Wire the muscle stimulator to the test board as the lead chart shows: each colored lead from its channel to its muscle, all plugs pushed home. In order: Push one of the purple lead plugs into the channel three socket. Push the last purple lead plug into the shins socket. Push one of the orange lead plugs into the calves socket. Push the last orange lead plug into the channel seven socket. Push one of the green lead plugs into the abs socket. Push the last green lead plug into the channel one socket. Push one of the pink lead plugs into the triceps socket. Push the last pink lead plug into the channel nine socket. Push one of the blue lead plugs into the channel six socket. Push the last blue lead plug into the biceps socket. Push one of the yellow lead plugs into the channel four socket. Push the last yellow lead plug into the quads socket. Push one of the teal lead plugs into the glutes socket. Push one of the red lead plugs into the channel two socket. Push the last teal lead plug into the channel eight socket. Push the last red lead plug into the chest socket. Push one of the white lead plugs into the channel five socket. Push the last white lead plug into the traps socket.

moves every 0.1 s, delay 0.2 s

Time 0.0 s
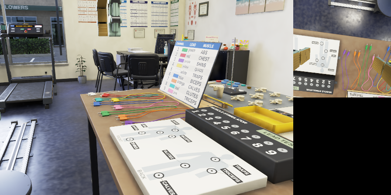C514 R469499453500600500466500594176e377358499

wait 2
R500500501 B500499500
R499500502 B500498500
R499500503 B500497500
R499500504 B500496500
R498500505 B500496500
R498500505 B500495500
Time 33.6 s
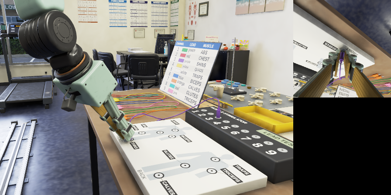C514 R484566418541581542423506564013e417386404

hold
R499499500
R497494497
R493487493
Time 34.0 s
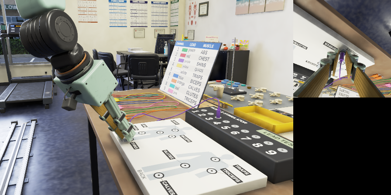C514 R484566418540582542423506564021e417386404

R488476487
R484467484
R482463483
R483466487
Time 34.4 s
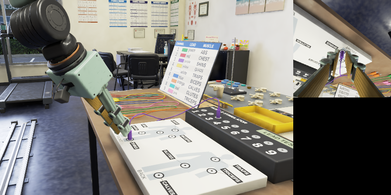C514 R479557413541582541423506564021e410379404

R486473499
R489481512500500502500
R493489522497501506500
R497494526494502510500
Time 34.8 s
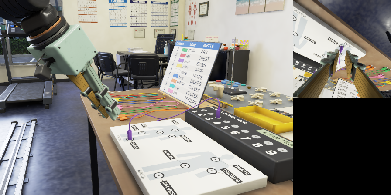C514 R473545412541582541424506564021e401368406

R500497527493503512500
R501499525492504513500
R502500522492503513500
R503501521492503513500
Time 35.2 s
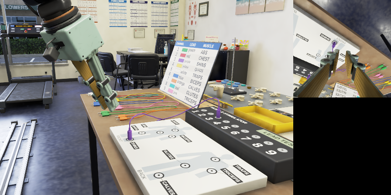C514 R472544422530590532426501568021e403361421

R503502519492503512500
R503502519493503512500
R503501519493503511500
R503502518493503511500
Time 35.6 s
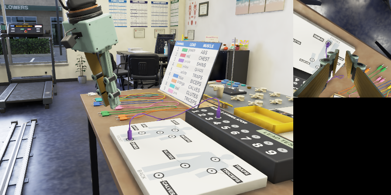C514 R473544430516597521430496571021e407359435

R502503520492503511500
R503504521491504513500
R504504523491504514500
R504504525490505515500
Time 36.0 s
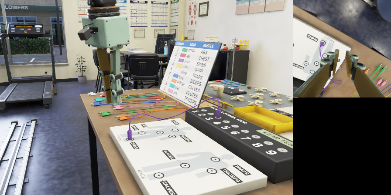C514 R474545438501599511434493575021e413361447

R503505527489505516500
R504507528489505517500
R504507528489505518500
R504507528489505518500
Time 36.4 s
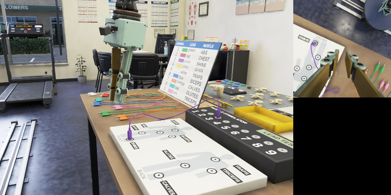C514 R476547449479598497442490581021e424369461

R504508529489505517500
R503509528489505517500
R503510528489505517503
R503511528490505518500
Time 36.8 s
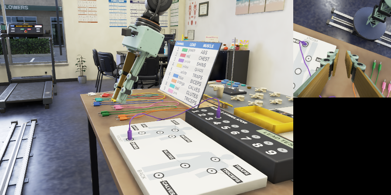C514 R478549460457589485451491586021e438385475

R503511528490506518500
R503512527490506518500
R502513527490505518500
R501515525490505518500
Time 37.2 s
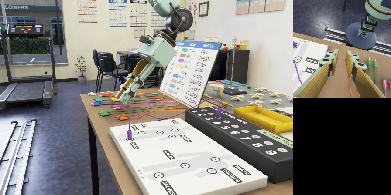C514 R480553471436573477460494591024e451407486

R501517524490505518500
R501519522491505516500
R500521520493504513500
R498518514496503509500
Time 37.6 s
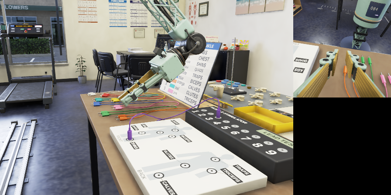C514 R481558479422556473466498594024e459428493

R498515509
R498509505500501502500
hold
hold
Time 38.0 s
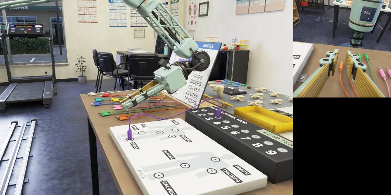C514 R481565485416546472469501595024e464449498

hold
R501506501501501500497
R501513501
R500520500
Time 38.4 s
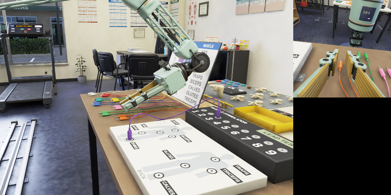C514 R481566485415546473469500595024e464450497

R500521500
R500518500500501500500
R500512500
R499506500
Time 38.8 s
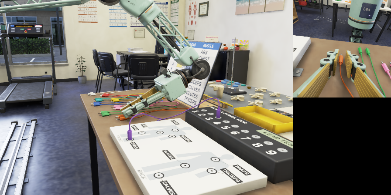C514 R481574485415545474470500595021e465457497

R500502500
hold
R500500500500500500479
hold
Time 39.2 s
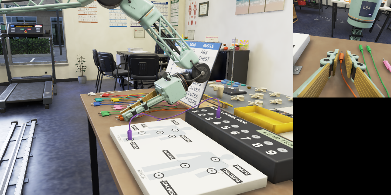C514 R481575485415545474471500596021e465458497

hold
hold
hold
hold
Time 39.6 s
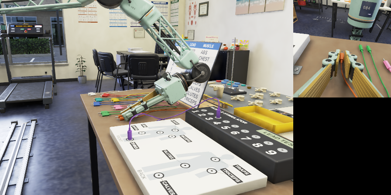C514 R481575485415545474471500596013e465458497

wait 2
R501493498
R502483496
R503469491501500498500
R504459486501500496500
R505454480502500493500
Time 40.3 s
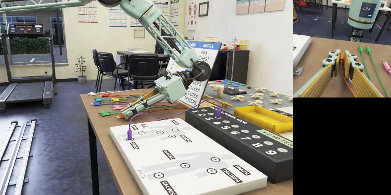C514 R481571484415545474471500596012e464452496

R507456476504500489500
R508461471505499486500
R509465464506499484500
R510470458506499482500
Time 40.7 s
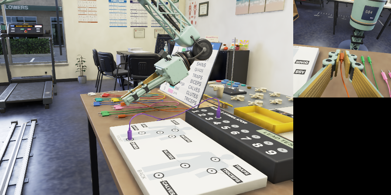C514 R483553475421556476470499595012e459426488

R511476453506500481500
R511482450506500480500
R512487448506499480500
R511490447506499479500
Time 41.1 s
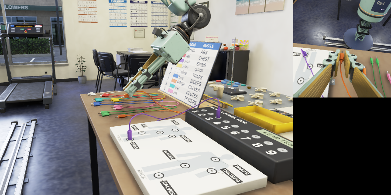C514 R487542458437575481470498595012e448401473

R511493447506499479500
R510494447506499479500
R511495448506499479500
R510496447506499479500
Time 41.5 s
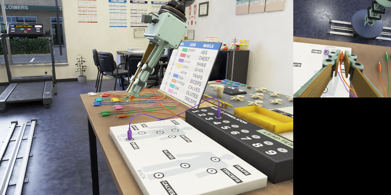C514 R492539436460591489469498595012e435384456

R510497446506499479500
R509497446506500479500
R509498446506500479500
R509500447506500480500
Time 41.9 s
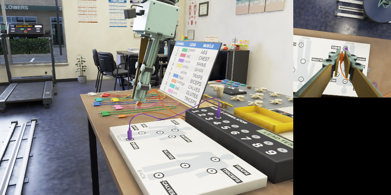C514 R496537414486599497467498594012e423373439

R510503447506500480500
R509506449506500480500
R507511454505500481500
R506515459505500483500
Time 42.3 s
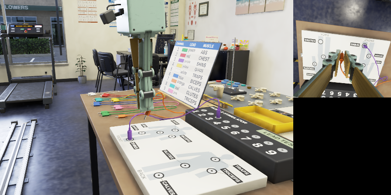C514 R500538392513599506466498594012e413371422

R505521466505500484500
R504528473504500486500
R503533480503500488500
R502533490502500492500
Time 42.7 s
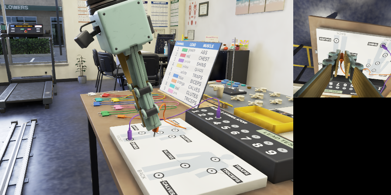C514 R502544376533593514466499594012e410377406

R501529496501500495500
R501522501
R500514502
hold
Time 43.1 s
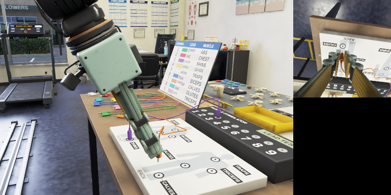C514 R502556371542589516465499594012e411384399

hold
hold
hold
R503501501499500505500
